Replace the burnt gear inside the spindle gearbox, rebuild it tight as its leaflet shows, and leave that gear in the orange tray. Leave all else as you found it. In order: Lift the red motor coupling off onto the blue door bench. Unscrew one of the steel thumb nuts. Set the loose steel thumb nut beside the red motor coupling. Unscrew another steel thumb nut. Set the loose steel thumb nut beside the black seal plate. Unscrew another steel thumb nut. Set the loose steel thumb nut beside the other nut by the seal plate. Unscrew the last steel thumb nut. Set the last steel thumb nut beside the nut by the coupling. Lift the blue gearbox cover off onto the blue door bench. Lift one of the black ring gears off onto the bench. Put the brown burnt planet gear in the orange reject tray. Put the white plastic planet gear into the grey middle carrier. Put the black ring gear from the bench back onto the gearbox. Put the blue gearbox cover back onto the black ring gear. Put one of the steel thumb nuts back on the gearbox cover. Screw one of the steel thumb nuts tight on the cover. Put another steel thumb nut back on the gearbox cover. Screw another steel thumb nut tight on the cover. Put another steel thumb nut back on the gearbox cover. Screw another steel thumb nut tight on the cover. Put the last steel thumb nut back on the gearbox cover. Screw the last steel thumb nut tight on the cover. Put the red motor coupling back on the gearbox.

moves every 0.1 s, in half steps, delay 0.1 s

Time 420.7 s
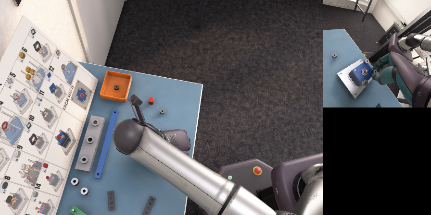C565 R514705316500600501598500521012t515533625i524560626m507560625r490543556l478542550e557642255

R502484500498408502500i500503500m500501500r500499502l500499501
R502494500500368500500t500499500r500498504l500499503
R502498500502350500500t500501500i499500500m500499500r500499503l501498506
R500498500502344498500r500499506l501500504
R500498500502342498500l501500502
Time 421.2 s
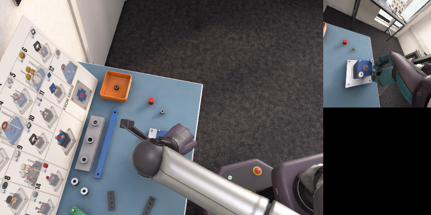C565 R514703317499600499560501580018t515530625i524563626m507562625r490541559l478540555e571632248

R500500500502342498500r500500504l500500502
R502502498502342500500r500500502
R502504498500350500500r500500502
R503504496500360502500l500500502
R500502498500376502500r500500502
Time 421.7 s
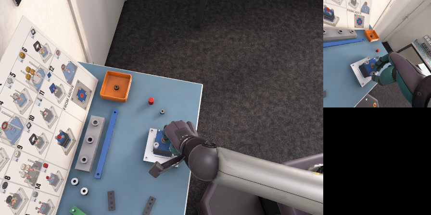C565 R514703317501600499457501590017t515531625i523563626m507562625r490541564l478540557e599612259

R502500498502398502500r500499501
R502496500501418504500
R502496500501430504500l501499501
R502496502500434502500
R502496502500436502500
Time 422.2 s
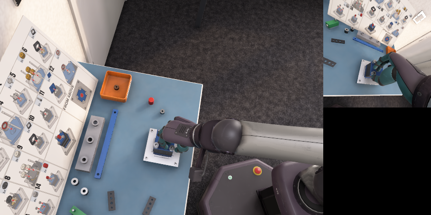C565 R514703316501600500410501544017t515531625i523563626m507562625r490540566l478539559e611605281

R502496502500434502500
R500496502500432502500e490502531
R500498502500432502500
R500498502500428502500
R500498500500410502500
